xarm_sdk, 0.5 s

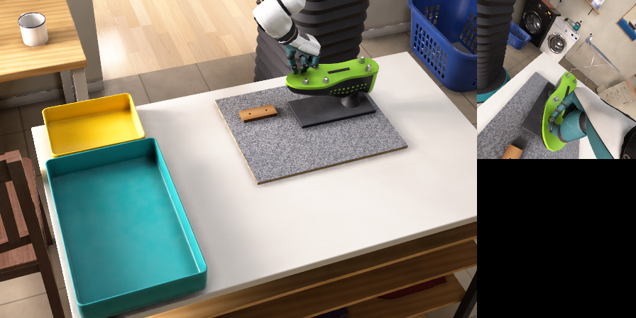R 532 -413 1011, 0 1 -100, 13 99 1, 2, tips 15 34 124, 16 59 125, 6 43 74, -10 40 66, -21 39 59. Base. Camera 1707 -1240 2097, -62 34 -71, 45 89 4
arm.set_servo_cartesian([531.7, -413.0, 1011.2, 179.7, -0.1, 172.4])
arm.set_gripper_position(21)
arm.move_thumb(15.3, 33.6, 124.4)
arm.move_index(15.9, 58.6, 125.4)
arm.move_middle(6.1, 43.3, 74.2)
arm.move_ring(-10.1, 40.0, 66.0)
arm.move_little(-21.5, 39.0, 59.3)
base.move(0.0, 0.0, 0.0)

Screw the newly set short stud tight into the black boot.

arm.set_servo_cartesian([530.9, -414.3, 1010.8, 180.0, -0.2, 134.8])
arm.set_gripper_position(0)
arm.move_thumb(16.7, 45.0, 121.1)
arm.move_index(17.5, 47.3, 121.7)
arm.move_middle(6.2, 43.4, 68.6)
arm.move_ring(-10.1, 40.0, 61.3)
arm.move_little(-20.6, 39.3, 55.7)
